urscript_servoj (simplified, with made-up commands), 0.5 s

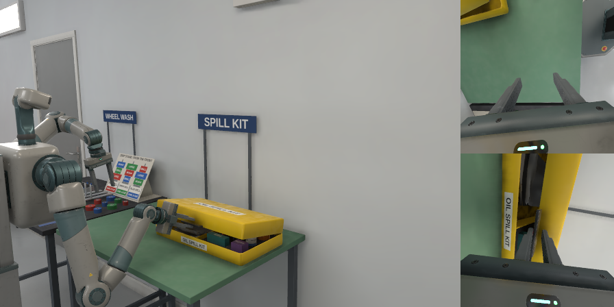R joints -2 15 11 140 -163 73 -85, 575 -339 127, 92 0 -40, 40 0 92, 22. L joints 115 41 -105 136 94 -78 4, 458 165 232, 17 0 -98, -98 -1 -17, 79. Torso joints 737. Base. Camera -503 -1559 697, 73 66 -16, 67 -74 -1
right: servoj([-0.0263, 0.2656, 0.1903, 2.4384, -2.8496, 1.2663, -1.4891])
right: rq_move(212)
left: servoj([2.0126, 0.7112, -1.8383, 2.3791, 1.6438, -1.3683, 0.0706])
left: rq_move(98)
set_torso([0.737])
set_base([0.000, 0.000, 0.0000])

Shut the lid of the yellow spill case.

right: servoj([-0.1718, 0.1653, 0.2229, 2.3467, -2.8433, 0.9645, -1.6202])
right: rq_move(213)
left: servoj([2.0131, 0.7119, -1.8379, 2.3783, 1.6445, -1.3685, 0.0691])
set_base([0.000, 0.000, 0.0004])
